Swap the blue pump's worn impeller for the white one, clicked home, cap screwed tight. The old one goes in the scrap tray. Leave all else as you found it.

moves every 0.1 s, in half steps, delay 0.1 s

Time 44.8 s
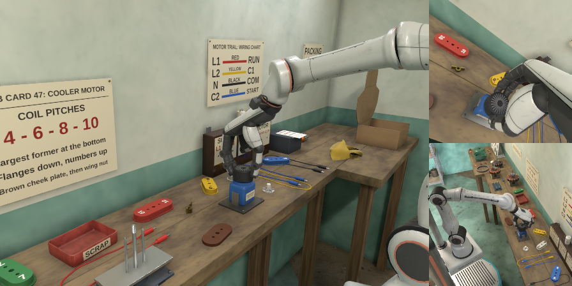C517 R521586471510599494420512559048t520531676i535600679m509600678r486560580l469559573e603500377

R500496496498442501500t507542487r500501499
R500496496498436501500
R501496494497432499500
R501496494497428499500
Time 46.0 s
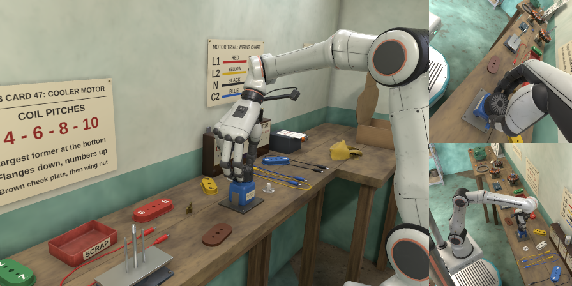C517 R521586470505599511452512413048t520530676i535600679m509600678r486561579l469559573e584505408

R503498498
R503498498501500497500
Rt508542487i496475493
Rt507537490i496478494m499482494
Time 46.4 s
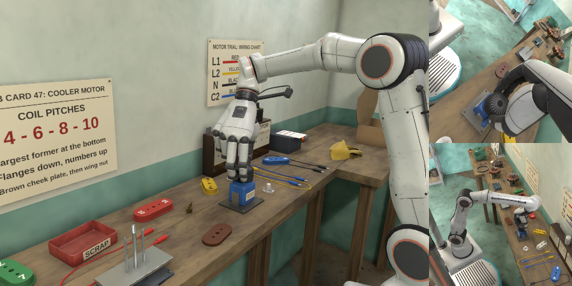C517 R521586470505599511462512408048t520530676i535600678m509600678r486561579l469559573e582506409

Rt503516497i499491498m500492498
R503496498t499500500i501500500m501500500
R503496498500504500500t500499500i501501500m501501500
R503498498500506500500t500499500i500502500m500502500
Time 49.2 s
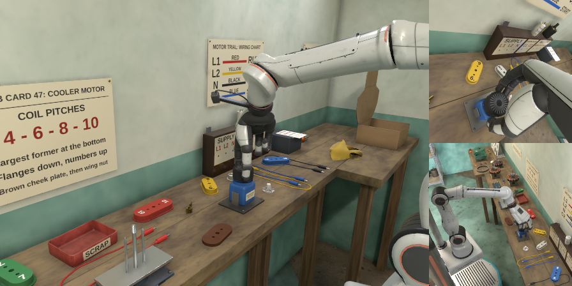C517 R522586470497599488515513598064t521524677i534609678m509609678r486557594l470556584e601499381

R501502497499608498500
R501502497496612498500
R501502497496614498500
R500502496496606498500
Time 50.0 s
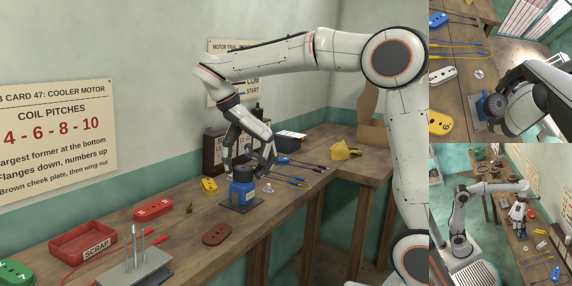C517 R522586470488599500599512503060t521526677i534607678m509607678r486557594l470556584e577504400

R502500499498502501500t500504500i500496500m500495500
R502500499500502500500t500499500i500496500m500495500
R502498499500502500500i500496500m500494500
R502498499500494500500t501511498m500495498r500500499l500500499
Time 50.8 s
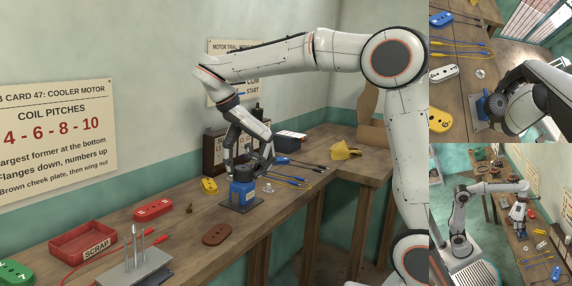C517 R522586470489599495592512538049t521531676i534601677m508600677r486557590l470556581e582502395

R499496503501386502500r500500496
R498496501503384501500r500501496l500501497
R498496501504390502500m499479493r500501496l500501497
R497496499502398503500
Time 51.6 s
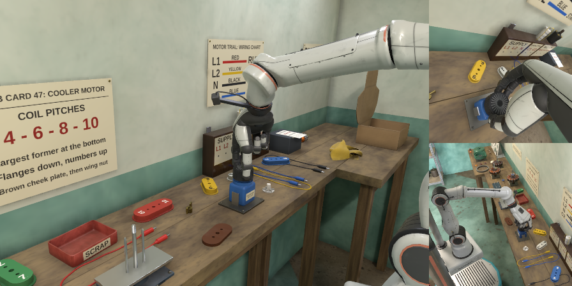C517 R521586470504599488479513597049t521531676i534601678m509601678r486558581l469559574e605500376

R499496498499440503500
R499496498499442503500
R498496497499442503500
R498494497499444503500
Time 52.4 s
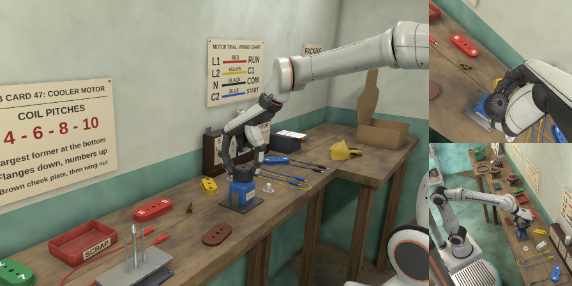C517 R521586470512599496409512539048t520531676i534601678m509601678r486560580l469560572e602499379

R500494496500436500500
R500494496500432500500
R500494496497428499500
R501494497497422499500
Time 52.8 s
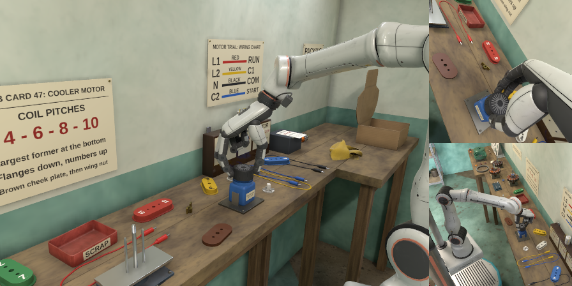C517 R521586470512599502401512489048t519531676i534601678m509601678r486560580l469560572e596500389

R501494494499418498500
R501494494499412498500
R504494495499408498500
R504494495499412498500
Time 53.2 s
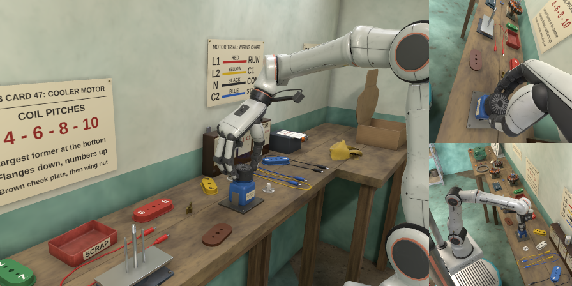C517 R521585470507599509428512431048t520531676i534601678m509601678r486560580l469560572e588503402

R505496497500426496500
R503500498498448494500
R503496501498474497500
R503494501
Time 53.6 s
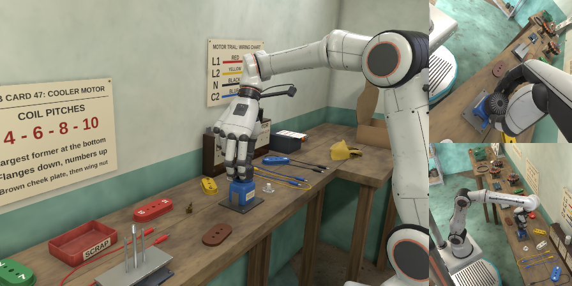C517 R521584470504599512461512409048t520531676i534601678m509601678r486560580l469560572e583505408

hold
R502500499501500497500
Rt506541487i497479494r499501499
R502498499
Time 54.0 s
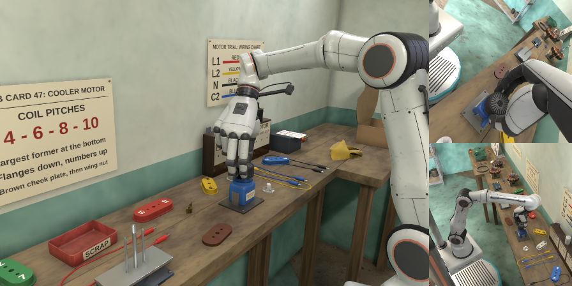C517 R521584470504599511462512408048t520531676i534601678m509601678r486560580l469560572e583506409

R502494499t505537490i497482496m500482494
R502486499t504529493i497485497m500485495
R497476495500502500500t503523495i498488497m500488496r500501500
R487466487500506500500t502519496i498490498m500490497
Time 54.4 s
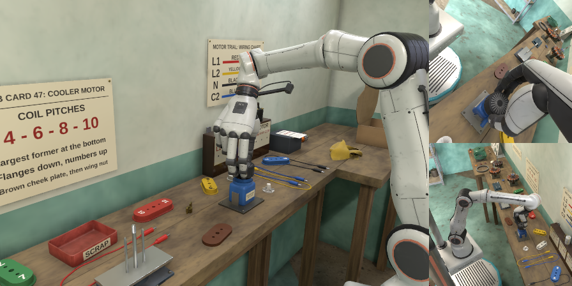C517 R521582470505599511462512408049t522531676i534602678m509600678r485561579l469560572e583505408

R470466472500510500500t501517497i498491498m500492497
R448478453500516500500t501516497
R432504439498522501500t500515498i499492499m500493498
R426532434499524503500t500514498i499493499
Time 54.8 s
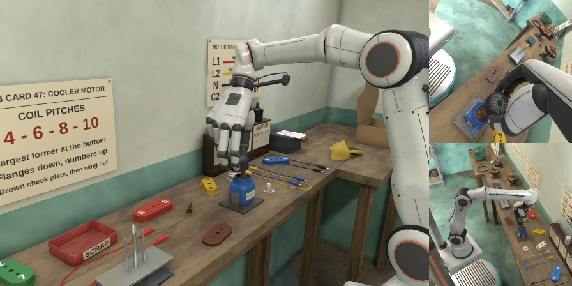C517 R513577462506599511453512413050t522530676i533601678m509600678r486561579l469560572e582504404

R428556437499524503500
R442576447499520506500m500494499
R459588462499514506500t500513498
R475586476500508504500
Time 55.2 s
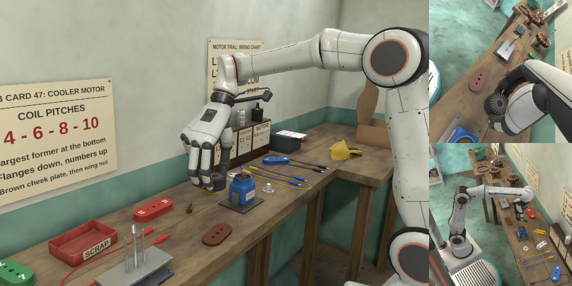C517 R498591450508599509440512421050t521530677i533602678m509600678r486561579l469560572e580504401

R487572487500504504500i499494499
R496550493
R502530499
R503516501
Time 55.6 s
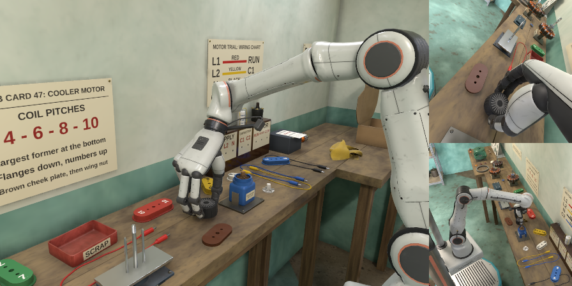C517 R495604448507599509437511423050t521530677i533602678m509600678r486561579l469560572e579505403

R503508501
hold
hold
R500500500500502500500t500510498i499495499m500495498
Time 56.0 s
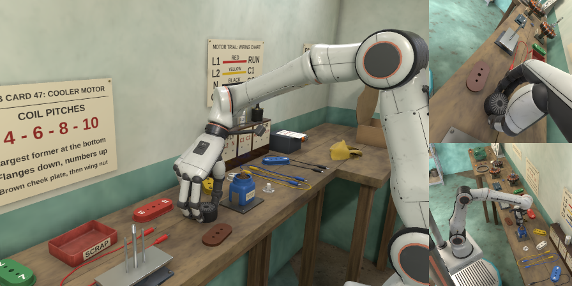C517 R496606448506599509437511423050t521530677i534602678m509600678r486561579l469560572e579505403

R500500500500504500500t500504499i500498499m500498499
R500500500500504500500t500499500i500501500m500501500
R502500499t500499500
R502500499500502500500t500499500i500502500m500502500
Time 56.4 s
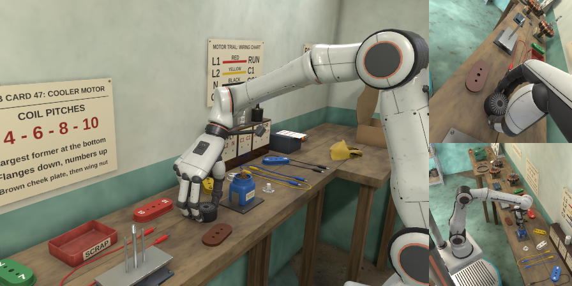C517 R495606448507599508436511424053t521528677i534602678m509601678r486561579l469560572e579505403

R502496499500504500500t500498500i500503500m500503500
R502480499t500496500i500505500m500506500r500500501l500500501
R503460501t501493500i500507500m500509500r500499502l500499502
R505432504501502502500t501496500m500507500r500497509l501497507
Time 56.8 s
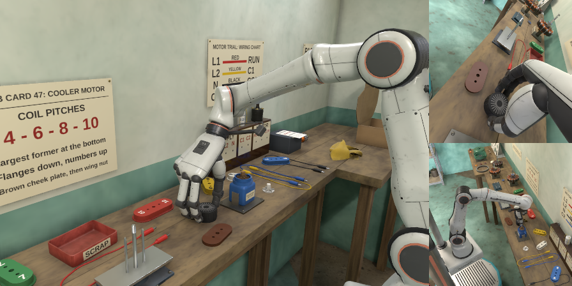C517 R496602448507599508434511425063t521524677i534608678m509608678r486561580l468560573e580504401

R514412510499508503500r500498506l502497509
R535406528495532503500r500496506l501499505
R555416548492556505500r500497505l500500504
R557442551493560507500
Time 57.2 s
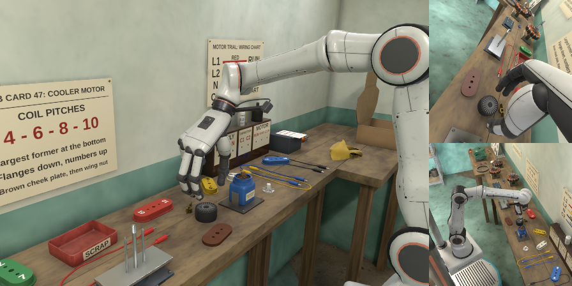C517 R500585452505600505422508437068t521522677i534611678m509612678r486557588l469557580e589501396

R549468542495552508500r500500503
R527488523498530504500r500501502l501499502
R510496508r500501502
Rr500501502
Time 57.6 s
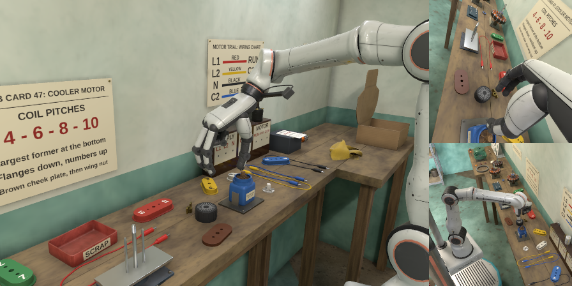C517 R508579459501600500407501464068t521522677i534611678m509612678r486556592l469556583e594500391

Rl501499501
hold
hold
Rt500499500i500502501m500498499
Rt500491501i498511502m499484493
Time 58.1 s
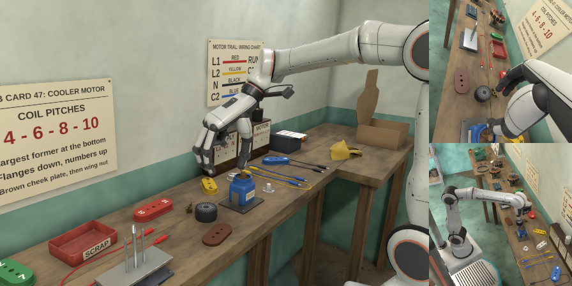C517 R508579459502600501407502464069t521522677i534612678m509611678r486557594l470555585e594500391

Rt500478502i493524502m498463472
Rt500473500i490530498m499456445
Rt500473497m501470440
Rt500483497i494513497m502488460
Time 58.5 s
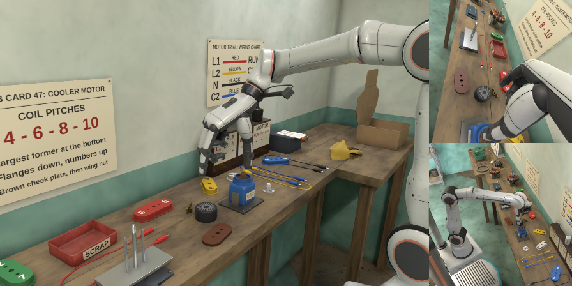C517 R508579459502600501407502464088t521494677i524642678m508564623r486557594l470555585e594500391

Rm501499485
Rm501500495
hold
R501498502500502500500t500506502i500493502
R509500506499510503500t500511501i500486502
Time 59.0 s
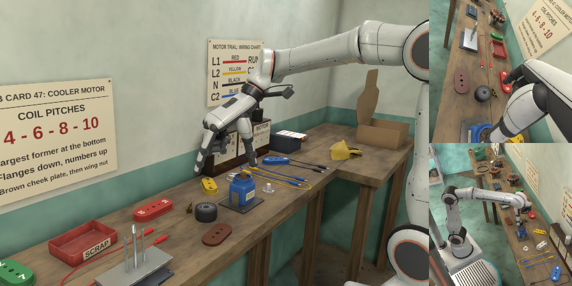C517 R508579459502600501407502464099t521484675i522648676m509562606r486557594l470555585e594500391

R520500516500520504500t500515501i500483501
R537502531500540507500t500511500i500487500
R550506544498556511500t500510500i500489500
R553514544498556511500t500512500i500488500
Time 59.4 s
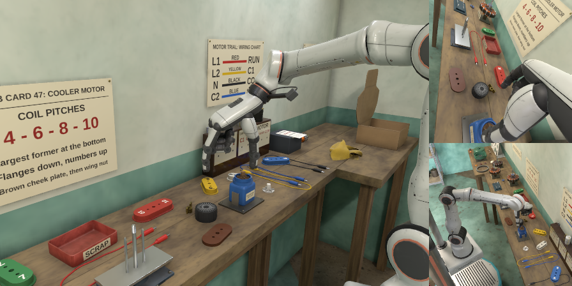C517 R513580464498600500401498485074t521500677i522629678m509562606r486557594l470555585e599499385

R542518535500546507500t500512500i500488500
R525520520502528503500t500511500i500488496
R510518508503512501500t500510500i500488488
R504512502t500509496i501488481
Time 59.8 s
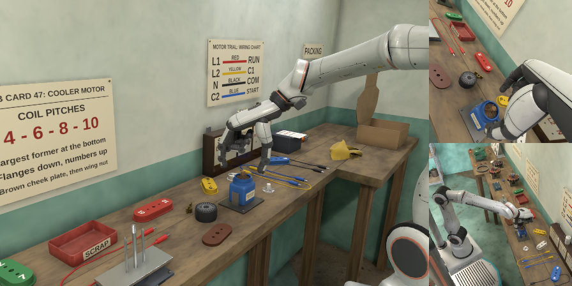C517 R521584471493600500401493514051t521514677i522612676m509562606r486557594l470555585e601499379

R502508499t500509491i502489483
Rt501510483i502490491
Rt501507485i502490497
Rt500504490i500494500
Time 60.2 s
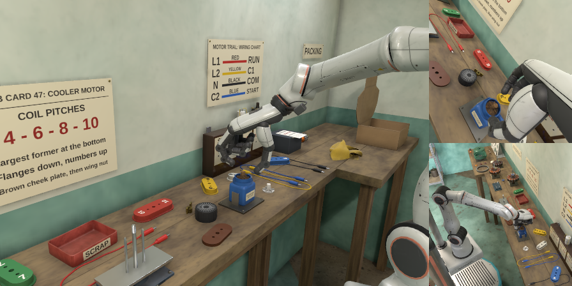C517 R521585471493600501401493514030t523528664i524597657m509562606r486557594l470555585e601499379

Rt501507494i500495500
Rt501511496
R500500500
R500506500t501507499
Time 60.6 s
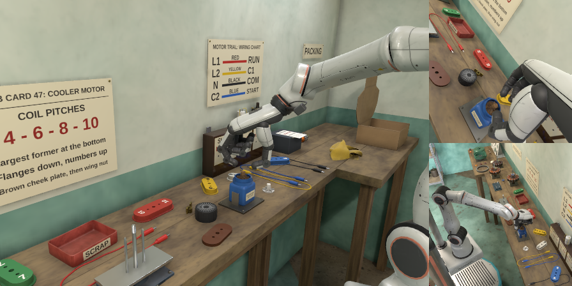C517 R521585471493600501401493514018t523537655i524591657m509562606r486557594l470555585e601499379

R500514500t500497499i500498499m500500499
R503520501t500498500i500499500m499500500
R503526501t500498500
R502526499t501504499i501497499m500500499r500501499l500501499
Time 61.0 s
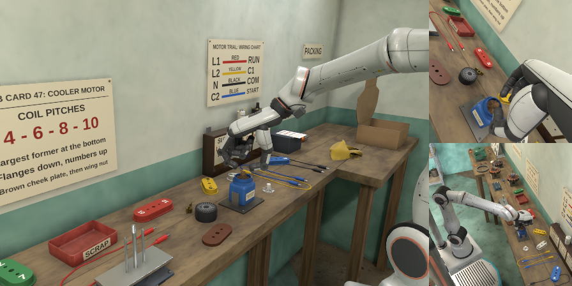C517 R521588471493600501401493514016t524538654i525590656m509562605r486557594l470555585e601499380

R502520499t501504500i500501500m501500500r500501500l500501500
R502512499i500501500m500500501
R500508500m500500501r500500501l500500501
R500508500t500501501
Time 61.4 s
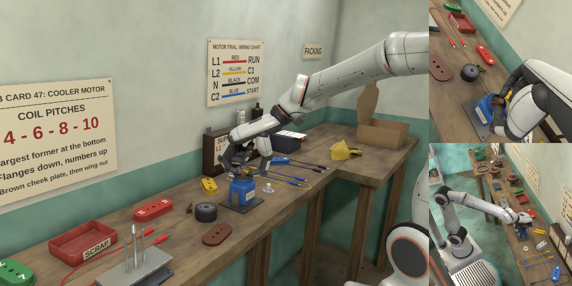C517 R521592471493600501401493514013t525542654i525590656m509562606r486557594l470556585e601499381

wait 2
R499504498
R499500498t500502501i500497500
Rt500504501i500495500
hold
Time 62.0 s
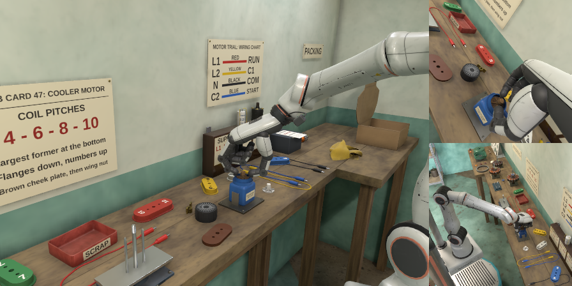C517 R521592471494600501401493514009t525544654i525588657m509562606r486557594l470556585e601499381

Rt500503500i501495500
Rt500502500i501495500
Rt500502500i501495500
Rt500503500i500495500
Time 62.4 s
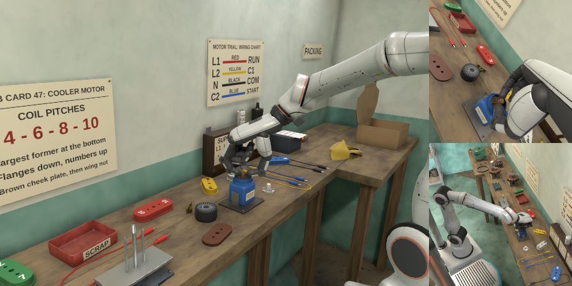C517 R521592471493600501401493514004t525547654i526583657m509562606r486557594l470556585e601499381

Rt500503501i499500500
Rt500504500
Rt500504500
Rt500504500
Rt500499500i500499499
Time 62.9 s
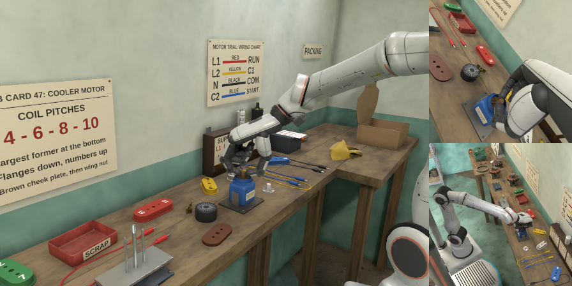C517 R521592471493600501401493514000t524551654i525583657m509562606r486557594l470556585e601499381

Rt501508496i502490495m500500497r500500497l501500498
Rt502517491i504482489m500499495r500500496l501500496
Rt503524487i505477486r500500496
R500496500t503523488m500500495r500500496l501501496
R500490500m500500495r500500496l501501496
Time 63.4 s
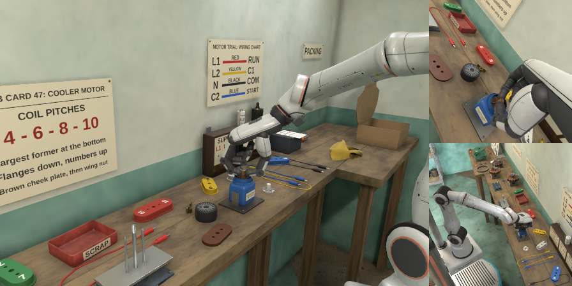C517 R521592471493600501401493514000t524553653i527580655m509561601r486557590l470556581e601499381

R500484500t504523487r500500496
R500478500m500500496r500501496l500501497
R500466500t504524486m500500496r500501496l500501497
R502468499
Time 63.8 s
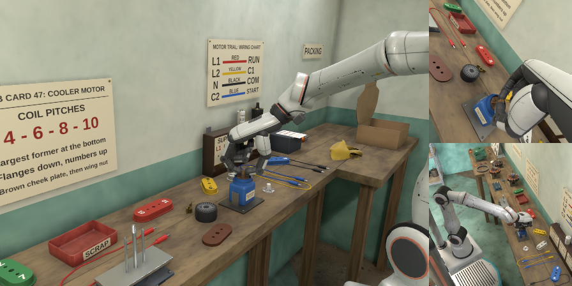C517 R521588471493600501401493514000t524553654i526579656m509561594r487558584l470558576e601499380

R502474499m500501496r499501496l500501497
R501478497
R500488500
Rm500502498r500502499l500501498
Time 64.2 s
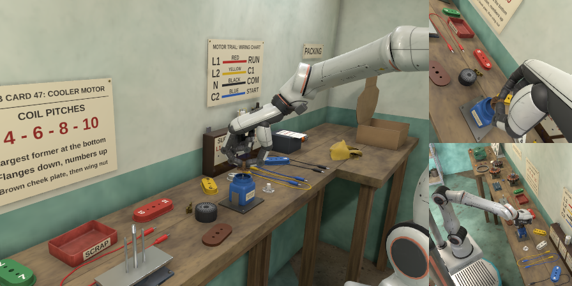C517 R521584471493600501401493514000t524553654i526579656m509562591r486558581l469559573e602499379

R500500500
hold
Ri504479487r499502499
hold
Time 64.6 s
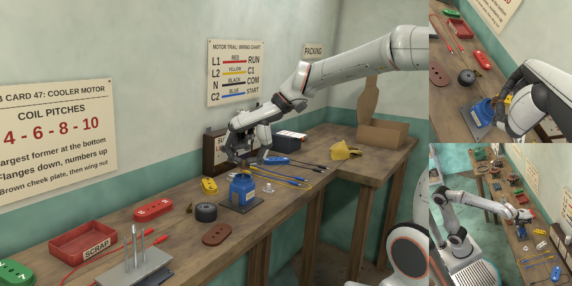C517 R521584471493600501401493514000t524553654i526579656m509564589r486560580l469560572e602499379

hold
R499500498
hold
R500500500
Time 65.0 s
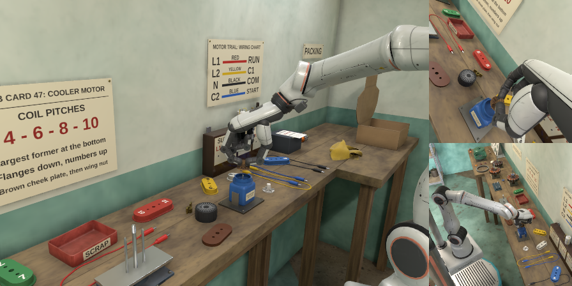C517 R521584471493600501401493514000t524553654i528580656m509564589r485561579l469560572e602499379

hold
hold
R486500490500508500500t505520489i502482490
R469500477500516500500t504517491i501485492
R447500463500522500500t504515492i502487493
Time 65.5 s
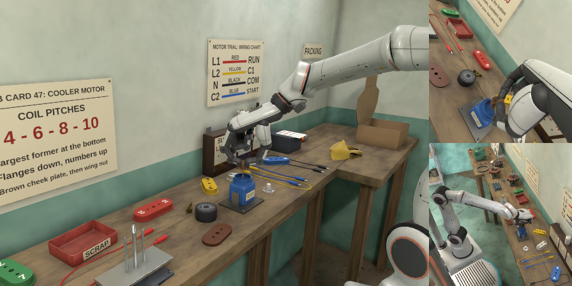C517 R518584469494600501402494520000t524553654i526580656m509564589r485561579l469560572e603499377

R433500453500528500500t503514493i502488494
R431500452501530502500t503513494i502489495
R438498457501528502500t503512494i502490495
R442500459501526502500i502490495
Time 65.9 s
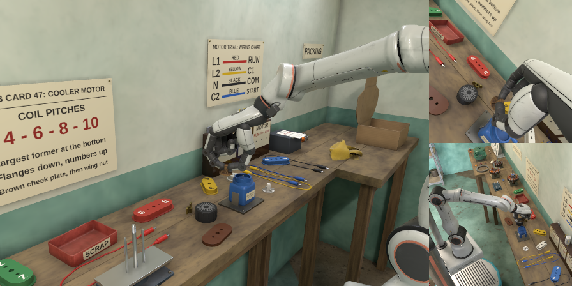C517 R505584461495600502408494538000t525553654i526580656m509564589r485561579l469560572e607500374

R443500460501524502500t503511494
R444500462501524502500i501491495
R443500460501524502500
R443500460501524502500t501511495
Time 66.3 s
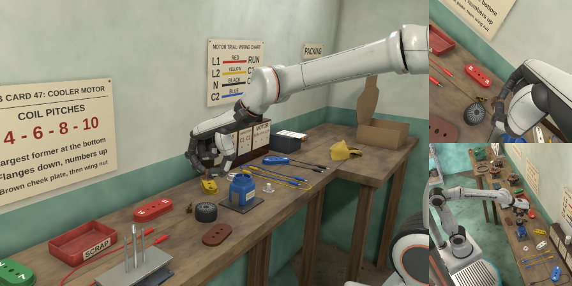C517 R493585452495600503416494555000t526553654i526580656m509564589r485561579l469560572e608500376

R442502462501526502500t501510495i502491496
R440504458498528501500
R437504458499528503500
R430504455501530502500
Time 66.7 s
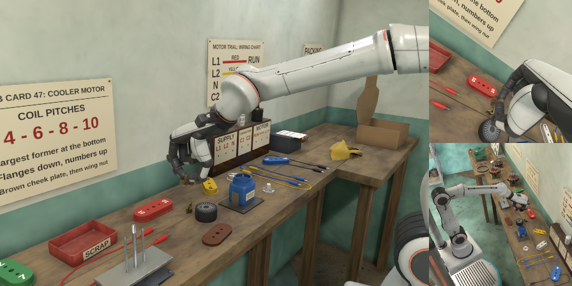C517 R480585444496600504429494570000t526553654i526580657m509564589r485561579l469560572e601499381

R416506445500538500500
R404510436500542500500
R400514434500544500500
R404516436500542500500
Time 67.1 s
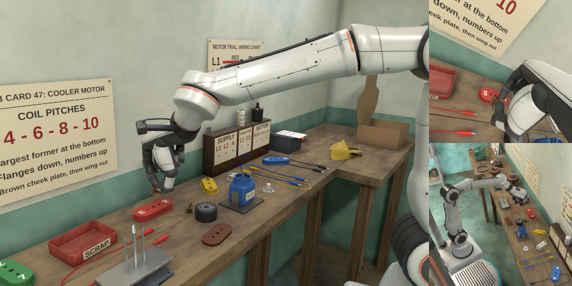C517 R461587431497600506451493587000t526553654i526580657m509564589r485561579l469560572e580502384

R406518437500542500500
R408522438498540501500
R416532445498536501500
R429536453497530499500
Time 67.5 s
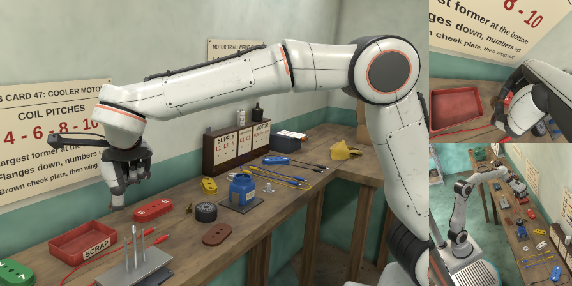C517 R441591418499600507481492598000t526553654i526580657m509564589r485561579l469560572e553513381

R450534468499522498500
R473522484500512500500
R491510494
hold
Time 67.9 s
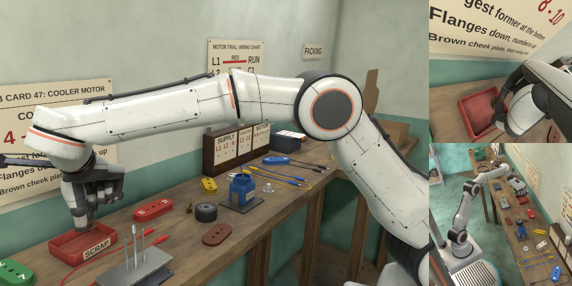C517 R431598411500600508495492600000t526553654i526580657m509564589r485561579l469560572e541522379

hold
R502498503498500501500
R501500502
R497506499498502501500
